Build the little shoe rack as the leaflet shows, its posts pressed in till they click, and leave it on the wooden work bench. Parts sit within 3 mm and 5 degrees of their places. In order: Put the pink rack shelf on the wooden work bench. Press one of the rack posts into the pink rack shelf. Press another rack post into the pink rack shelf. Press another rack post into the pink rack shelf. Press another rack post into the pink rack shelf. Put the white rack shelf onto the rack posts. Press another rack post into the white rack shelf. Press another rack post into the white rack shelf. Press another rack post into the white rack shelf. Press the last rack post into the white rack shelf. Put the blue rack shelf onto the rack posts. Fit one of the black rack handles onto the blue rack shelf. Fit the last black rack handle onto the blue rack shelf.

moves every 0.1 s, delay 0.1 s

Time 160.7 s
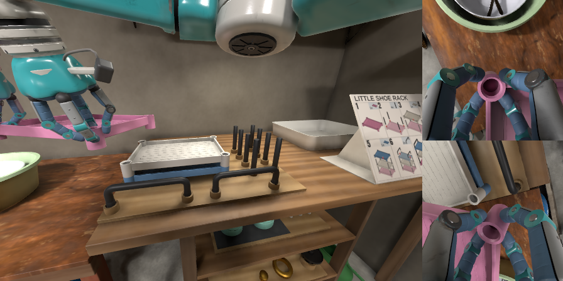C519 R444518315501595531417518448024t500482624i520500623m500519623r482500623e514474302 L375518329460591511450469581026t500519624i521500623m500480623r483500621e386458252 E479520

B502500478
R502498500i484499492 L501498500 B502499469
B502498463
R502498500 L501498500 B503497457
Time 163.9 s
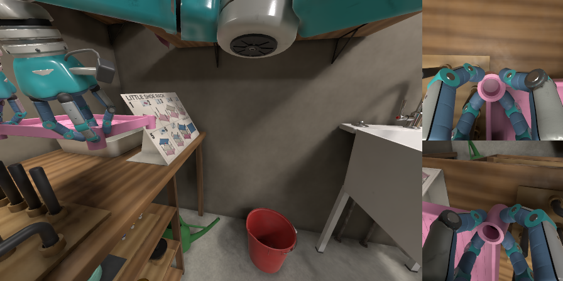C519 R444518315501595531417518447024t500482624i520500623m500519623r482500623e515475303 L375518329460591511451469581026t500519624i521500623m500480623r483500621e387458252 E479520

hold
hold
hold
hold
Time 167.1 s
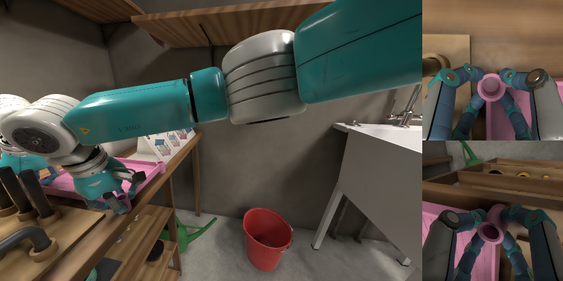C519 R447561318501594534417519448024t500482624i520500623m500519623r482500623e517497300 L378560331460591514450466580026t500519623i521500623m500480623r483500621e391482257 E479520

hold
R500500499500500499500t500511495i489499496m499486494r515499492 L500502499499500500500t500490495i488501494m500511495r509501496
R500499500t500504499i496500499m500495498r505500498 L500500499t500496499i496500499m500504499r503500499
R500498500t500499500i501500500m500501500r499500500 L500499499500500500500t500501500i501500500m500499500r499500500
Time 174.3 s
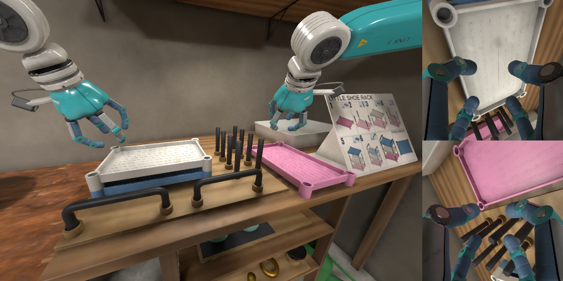C519 R554521353513579559419543460042t500472623i528500623m500528623r472500624e617468306 L441524331509587548414482549050t500532623i532500623m500468623r468500623e387466253 E479520

L502497499 B496549539
B499551529
R500499500
L501499500
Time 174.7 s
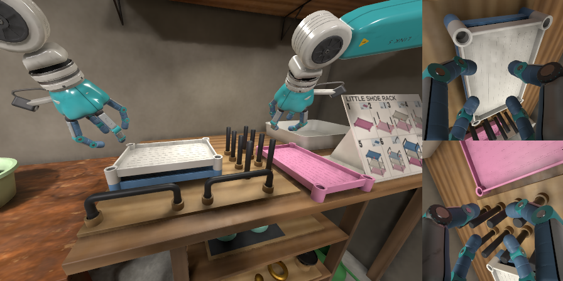C519 R554521353512579559419543460042t500472623i528500623m500528623r472500624e617468306 L441524331509587548414482549050t500532623i532500623m500468623r468500623e387466253 E479520

R502498498
hold
L500499500
hold
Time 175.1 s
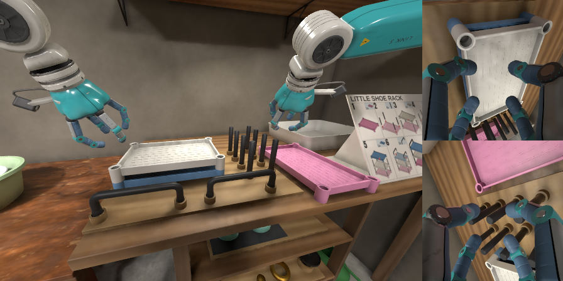C519 R555521353513579559419543460042t500472623i528500623m500528623r472500624e617468306 L441524331509587548415482549050t500532623i532500623m500468623r468500623e387466253 E479520

hold
hold
hold
R497504499500499500500 B500500500
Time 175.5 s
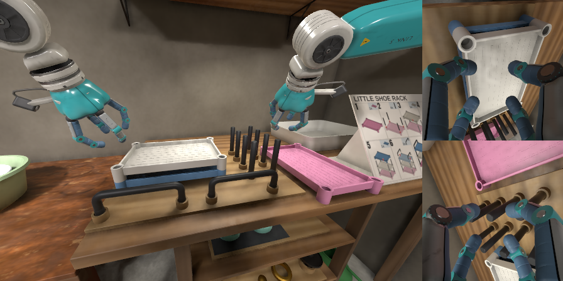C519 R555521353513579559419543460042t500472623i528500623m500528623r472500624e617468306 L441524331509587548415482549050t500532623i532500623m500468623r468500623e387466254 E479520

R495509498
R492510495500498500500
R500509497 L506499501500501500500
R504507499500500500500 L506500505500501500500
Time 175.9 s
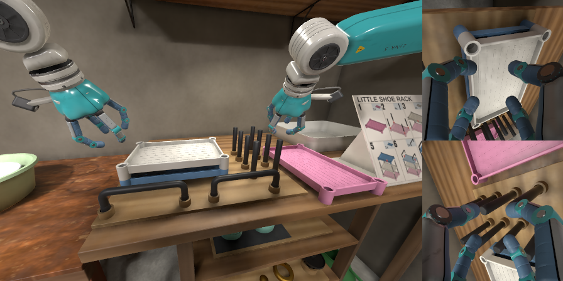C519 R553525353512580559420543459042t500472623i528500623m500528623r472500624e616471307 L441524331509587548415482549050t500532623i532500623m500468623r468500623e387466255 E479520

R502500497 L502497499
R498497497501499500500 L498497496
R496498501 L496499498
R497499502 L498500499500499500500
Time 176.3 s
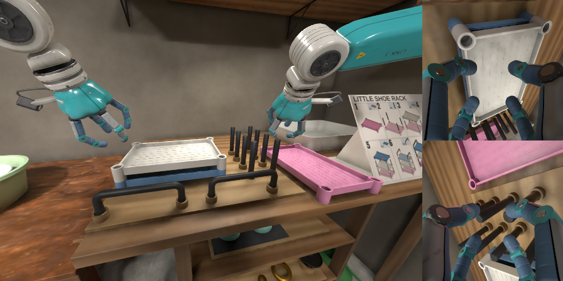C519 R553526352511579560420543458042t500472623i528500623m500528623r472500624e616471307 L442524331510587548415482549050t500532623i532500623m500468623r468500623e387466254 E479520

R498499500 L499498498
hold
R500500499t500505500i495500500m500495500r505500500
R500507500t500506500i494500500r506500500
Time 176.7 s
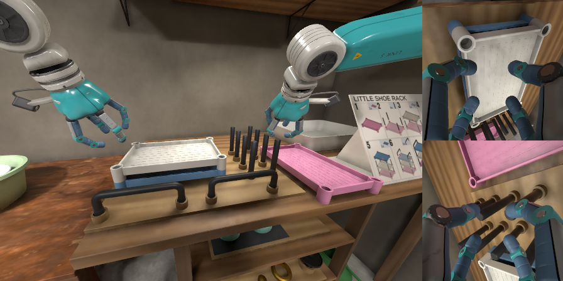C519 R552526352511579560420543458042t500472623i528500623m500528623r472500624e615471308 L441524331509587548414482549050t500532623i532500623m500468623r468500623e386466254 E479520

R500516500m500495500r506500500 L500499499
R500522499t500506500i494500500m500494500r506500500
R499524499t500506500i494500500m500494500r506500500
R500520499t500506500i494500500m500494500r506500500
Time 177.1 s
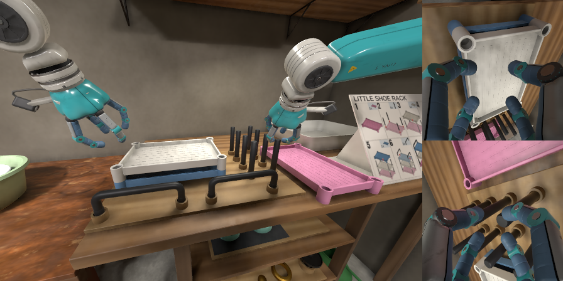C519 R552534353511579560420543458029t500479623i522500624m500522623r479500624e614476309 L441524331509587548414482549050t500532623i532500623m500468623r468500623e386466254 E479520

R500514499t500506500i494500500m500494500r506500500
Rt500506500i494500500m500494500r506500500
R500501499t500506500i494500500m500496500r506500500
Rt500503498i496500498m500496498r504500498
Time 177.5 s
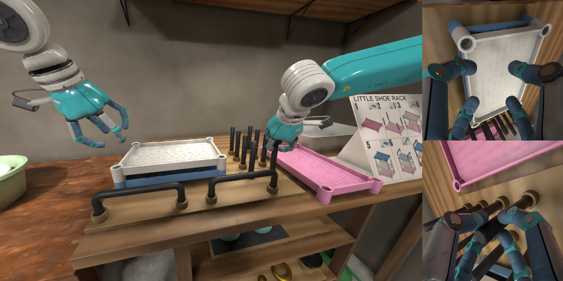C519 R552539352511579560420543458018t500485624i516500624m500516624r484500624e614479309 L441524331509587548414482549050t500532623i532500623m500468623r468500623e386466254 E479520

Rt500506496i491500495m500490495r510500495
Rt500510494i486500492m500485492r515500491
R501498499t500511494i484500491m500484491r516500491
R501494499
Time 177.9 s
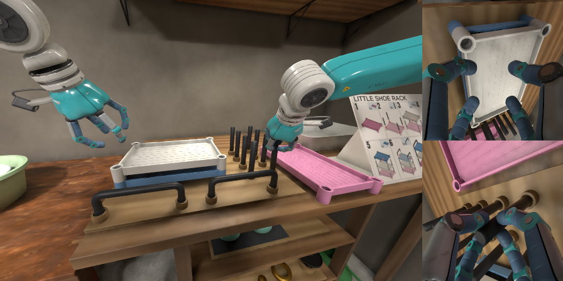C519 R552540352511579560420543458016t500486623i515500623m500516623r486500623e614479309 L441524331509587548414482549050t500532623i532500623m500468623r468500623e386466254 E479520

R500488500500500500500
R500481500498500500500e501485500
R500476500494500501500e502482499
R501474501490500502500e503482498
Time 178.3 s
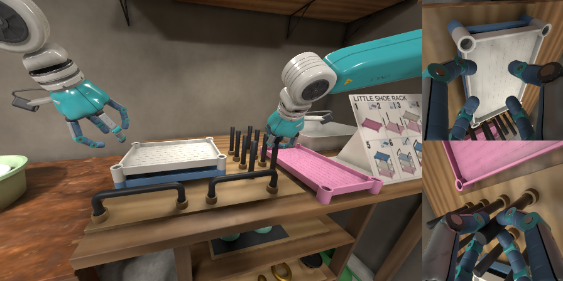C519 R552534352511581558420542457015t500487623i515500623m500515623r486500623e614474308 L441524331509587548414482549050t500532623i532500623m500468623r468500623e386466254 E479520

R501474501487500503500
R500483500491499502500t500507497i489500495m500489495r509500496
hold
hold
